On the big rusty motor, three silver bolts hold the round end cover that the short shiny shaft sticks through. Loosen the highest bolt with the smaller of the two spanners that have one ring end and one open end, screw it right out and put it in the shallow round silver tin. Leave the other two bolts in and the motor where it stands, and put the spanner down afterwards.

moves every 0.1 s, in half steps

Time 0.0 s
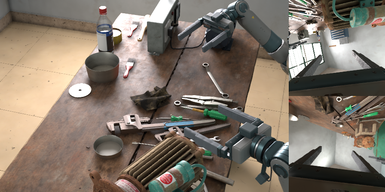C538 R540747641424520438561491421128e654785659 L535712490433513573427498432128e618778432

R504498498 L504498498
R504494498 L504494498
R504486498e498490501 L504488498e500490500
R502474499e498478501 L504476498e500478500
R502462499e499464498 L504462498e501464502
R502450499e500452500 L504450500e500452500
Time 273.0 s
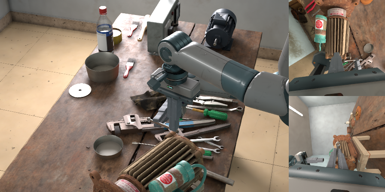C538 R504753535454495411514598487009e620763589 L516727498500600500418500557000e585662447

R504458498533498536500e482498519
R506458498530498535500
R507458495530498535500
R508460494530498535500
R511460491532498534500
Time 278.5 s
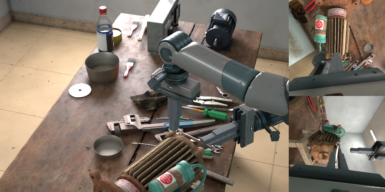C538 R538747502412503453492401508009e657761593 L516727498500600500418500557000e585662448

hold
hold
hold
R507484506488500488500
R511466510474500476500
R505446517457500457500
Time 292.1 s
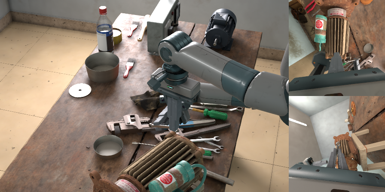C538 R506763536452483414539583461009e621763582 L516727498500600500418500557000e585662447

R546578456421500419500
R543554457439500435500
R537536464452500451500
R524518474471500469500
R510508483
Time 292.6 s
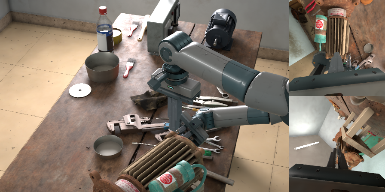C538 R513773529442472423565541436009e631763569 L516727498500600500418500557000e585662447

R499498487
R495496489
hold
R500496496500500500500
hold
hold
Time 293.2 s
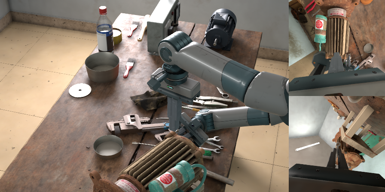C538 R512772527442472423566540436009e631763568 L516727498500600500418500557000e585662447

hold
R506492498
R508488494e506500508
R510484493e510502513
R510482493e510502518
R510484493e507502510
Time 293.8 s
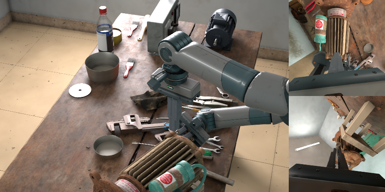C538 R513771526442473423566540436009e633763569 L516727498500600500418500557000e585662447

R508486494
R504490498502500504500
R499490503506500508500
R494486507513498516500
R490482511518498521500
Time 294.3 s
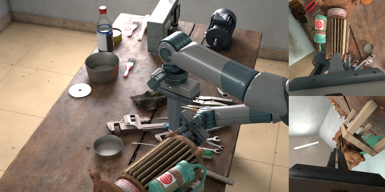C538 R513769527443473422564544437009e633763571 L516727498500600500418500557000e585662447

R487478515525500526500
R485474515527500532500
R483470516530500535500
R485468515531500537500
R487464515533500536500
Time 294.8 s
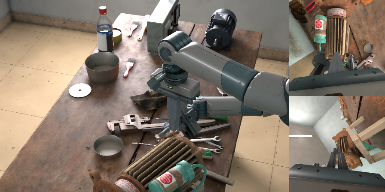C538 R509765531448479417552569450009e627763578 L516727498500600500418500557000e585662447

R488462512533500536500
R490462511533498536500
R491460508531498537500
R492460508530498535500
R494460507530500535500
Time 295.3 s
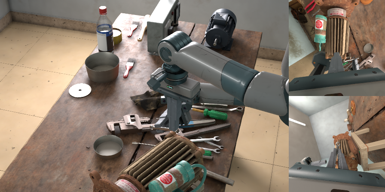C538 R505759534453488413531591471009e622763585 L516727498500600500418500557000e585662447

R497458503530500535500
R499458503531500537500
R500458500533498536500
R502458499532498534500
R506458498532498534500e482498519
